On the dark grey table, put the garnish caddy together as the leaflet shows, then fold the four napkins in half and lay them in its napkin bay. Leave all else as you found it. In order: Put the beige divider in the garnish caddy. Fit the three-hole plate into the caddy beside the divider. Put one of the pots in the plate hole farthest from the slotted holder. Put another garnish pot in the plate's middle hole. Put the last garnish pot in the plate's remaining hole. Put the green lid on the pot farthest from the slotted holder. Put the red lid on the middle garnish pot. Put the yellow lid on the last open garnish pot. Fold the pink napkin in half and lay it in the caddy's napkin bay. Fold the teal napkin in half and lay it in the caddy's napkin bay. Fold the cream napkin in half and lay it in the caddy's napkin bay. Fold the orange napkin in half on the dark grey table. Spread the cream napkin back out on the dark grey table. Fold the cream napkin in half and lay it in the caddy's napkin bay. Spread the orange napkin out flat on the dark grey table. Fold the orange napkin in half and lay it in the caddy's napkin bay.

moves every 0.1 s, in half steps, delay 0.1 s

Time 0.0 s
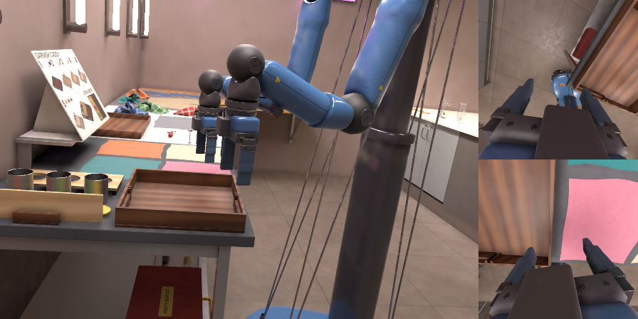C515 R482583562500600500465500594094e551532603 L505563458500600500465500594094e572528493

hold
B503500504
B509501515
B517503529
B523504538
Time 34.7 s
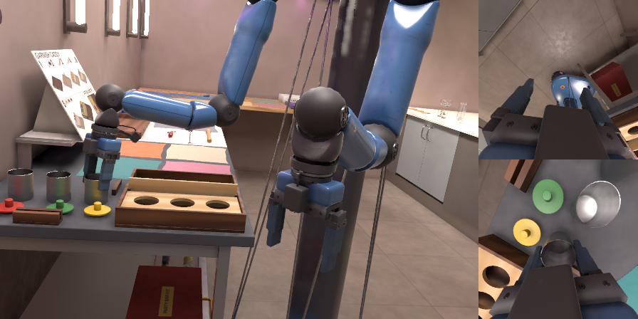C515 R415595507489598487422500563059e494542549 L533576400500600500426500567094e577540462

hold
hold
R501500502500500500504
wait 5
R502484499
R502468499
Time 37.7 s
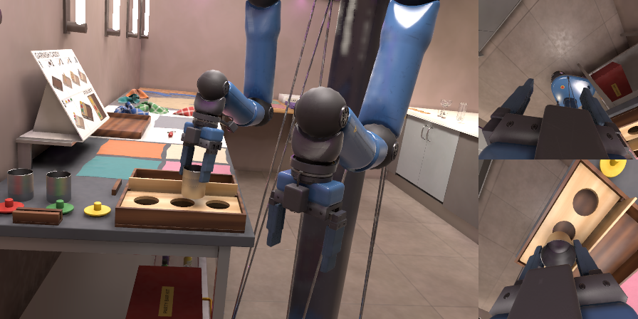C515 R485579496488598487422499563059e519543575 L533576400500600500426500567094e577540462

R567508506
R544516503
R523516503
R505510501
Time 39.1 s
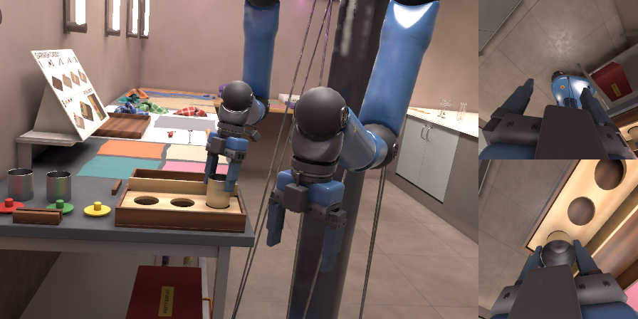C515 R496584497489599487422500563059e518542581 L533576400500600500426500567094e577540462

R501510502
R500510500
R500510500
R500510500
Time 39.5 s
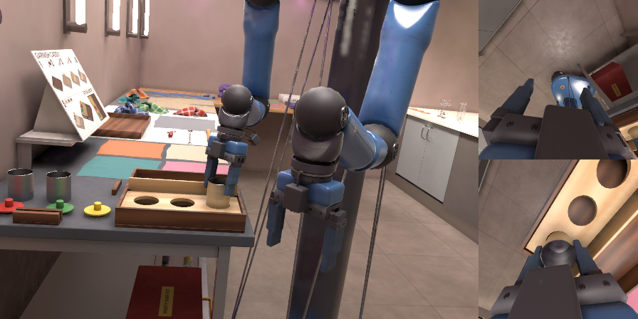C515 R496586497489599487422500563059e518542582 L533576400500600500426500567094e577540462

R500510500
R500510500
R501508502
R501508502
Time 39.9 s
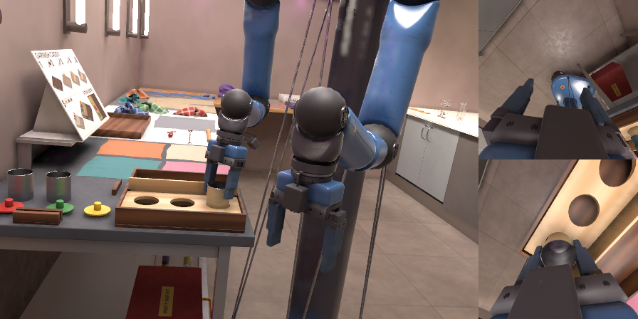C515 R496589497489599487422500563059e518541582 L533576400500600500426500567094e577540462

R500510500
R500510500
R500510500
R500510500
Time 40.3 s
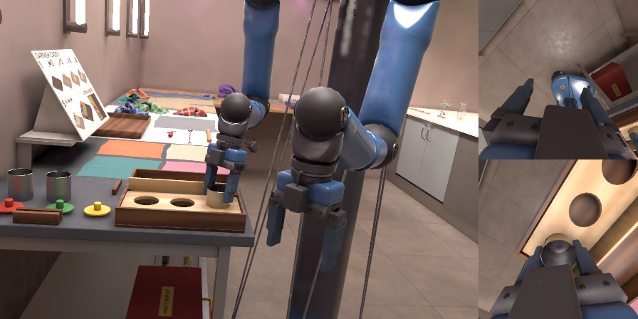C515 R496591497489599487422500563059e518541582 L533576400500600500426500567094e577540462

R500508500
R501506502
hold
R501502502
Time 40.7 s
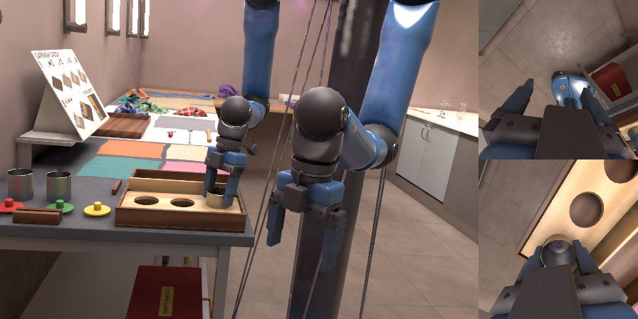C515 R496593497489598487422500563059e518541583 L533576400500600500426500567094e577540462

R500504500
hold
R500498500
hold
R500500500
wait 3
R500500500500500500519
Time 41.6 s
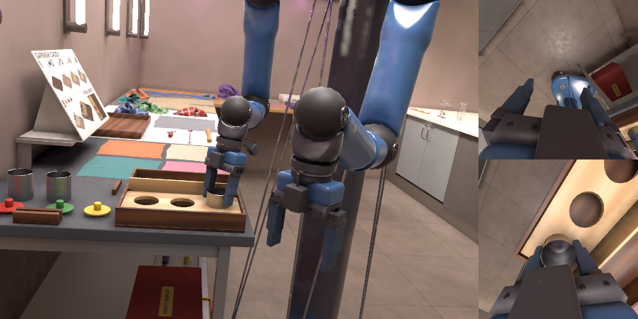C515 R496593497489598487422500563059e518541583 L533576400500600500426500567094e577540462

hold
hold
hold
hold
hold
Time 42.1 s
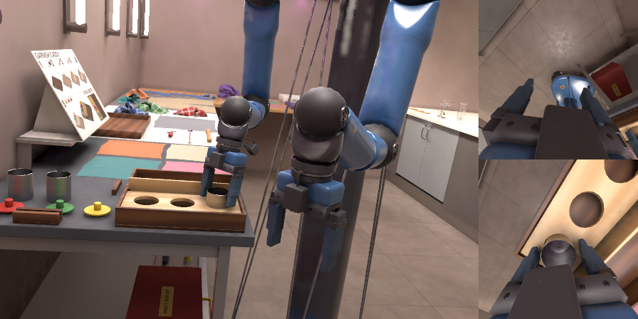C515 R496593497489598487422500563078e518541583 L533576400500600500426500567094e577540462

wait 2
R500484500
R500466500
R493450500
R479442501500502500500
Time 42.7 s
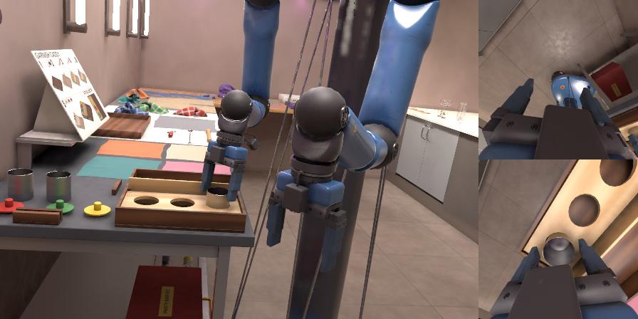C515 R496586497489598486422500562078e518542582 L533576400500600500426500567094e577540462

R448456499500506500500
R417478499500510500500
R406492499500510500500
R401498499500510500500
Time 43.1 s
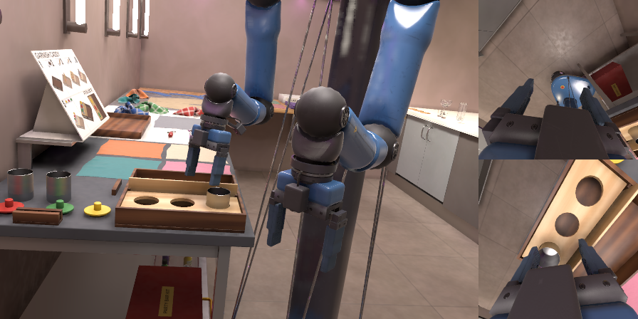C515 R480579497489598487426501567078e521543573 L533576400500600500426500567094e577540462

R398500499501510502500
R401500499501510502500
R401500499501510502500
R401500499501510502500
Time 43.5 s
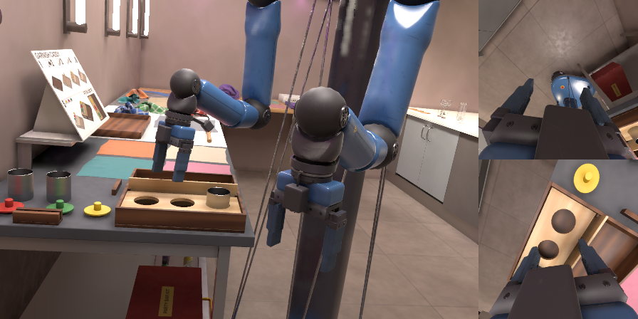C515 R458579497488599488431500572078e516545561 L533576400500600500426500567094e577540462

R401500499501510502500
R401500499501510502500
R401500502500510500500
R401502507500508500500
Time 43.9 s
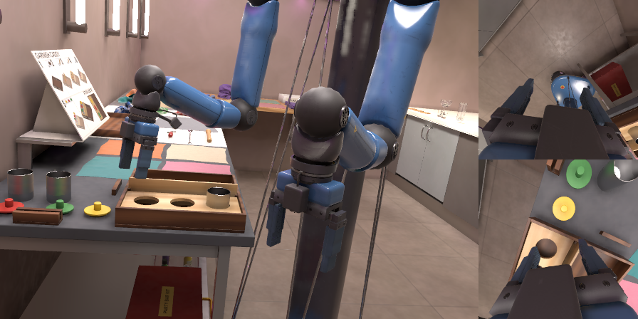C515 R436579497487599489437501577078e504544551 L533576400500600500426500567094e577540462

R401504511
R403504515
R405504518
R404506519
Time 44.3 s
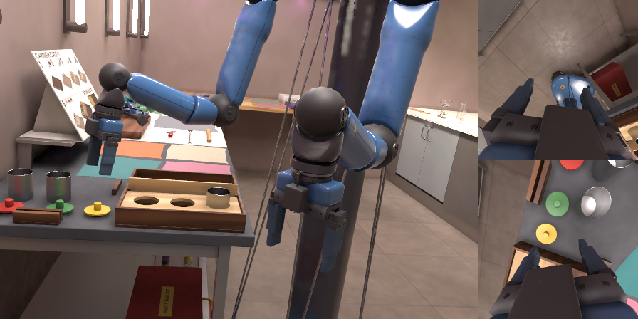C515 R414580500487599489438500578078e489541545 L533576400500600500426500567094e577540462

R404506519
R408510519
R428532516
R451552511
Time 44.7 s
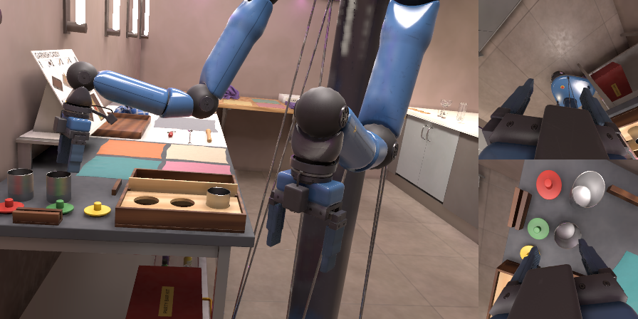C515 R395584504487599489438501578078e475535542 L533576400500600500426500567094e577540462

R475550506
R494538501
R502526499
R502516499
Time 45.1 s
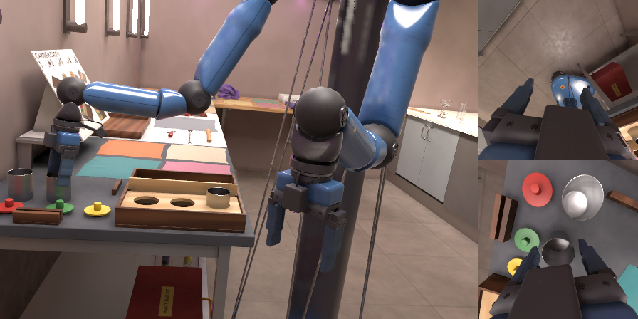C515 R391593505487599489438500578078e473534542 L533576400500600500426500567094e577540462

hold
hold
hold
hold
R502500499500502500493
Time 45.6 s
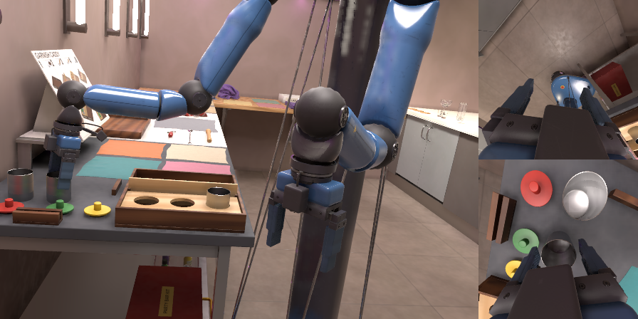C515 R391594505487599489438500578078e473534542 L533576400500600500426500567094e577540462

hold
hold
hold
R501498502500500500493
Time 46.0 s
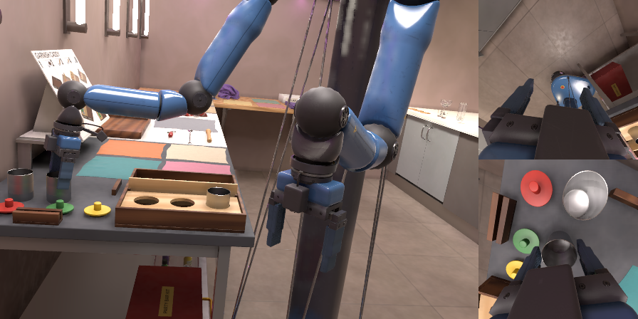C515 R391594505487599490439500579071e473534542 L533576400500600500426500567094e577540462

hold
R500500500500500500493
hold
R500500500500500500493
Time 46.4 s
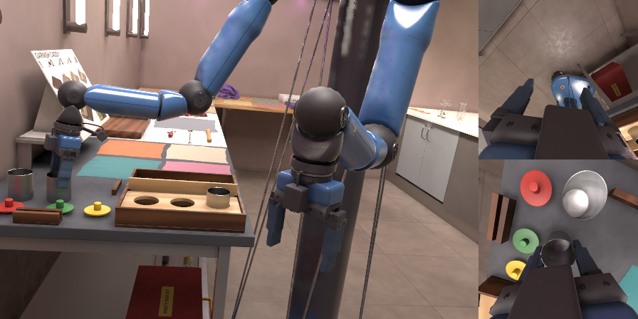C515 R392594505487599490439500579059e473534542 L533576400500600500426500567094e577540462

hold
hold
R500500500500500500504
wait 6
R500486500
R500470500
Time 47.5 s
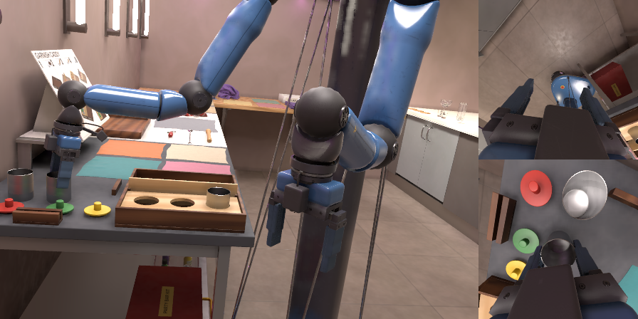C515 R392594505487599490439500579059e473534542 L533576400500600500426500567094e577540462

R500454500
R503444498
R513444494
R526450489
